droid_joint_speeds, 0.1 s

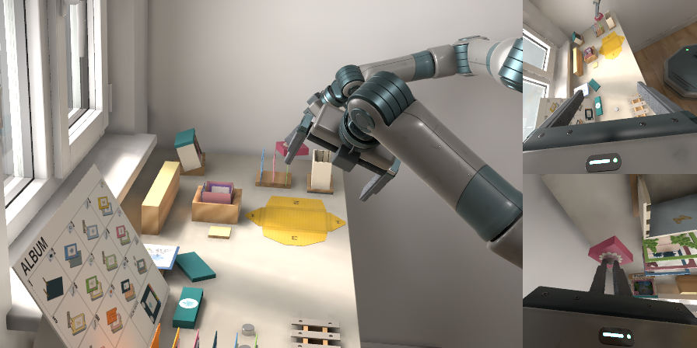R joints 112 112 -126 100 48 -48 -127, 390 -839 89, 45 -45 -77, 71 70 1, 15. L joints 71 29 -44 87 -77 89 -70, 655 56 338, -7 -73 -68, -84 41 -36, 128. Torso joints 668. Base. Camera 1132 1141 784, -29 -89 -36, -95 29 6

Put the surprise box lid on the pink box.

[0.11, -0.34, 0.28, -0.03, 0.36, -0.63, -0.11, 0.92, -0.04, 0.01, -0.01, 0.01, -0.02, -0.02, -0.02, 0.00, 0.021, 0.000, 0.000, 0.00]
